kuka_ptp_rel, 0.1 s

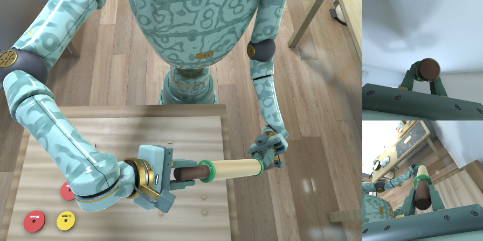R joints 86 46 -79 77 153 -86 172, 534 -168 356, -1 75 -66, 85 -34 -40, 29. L joints 22 -10 11 46 149 -90 12, 525 52 165, 54 -65 53, 7 66 75, 30. Torso joints 465. Base. Camera 650 -220 914, -39 11 -91, 26 97 0

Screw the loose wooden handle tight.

R: GRIP(1.1)
L: GRIP(0.0)
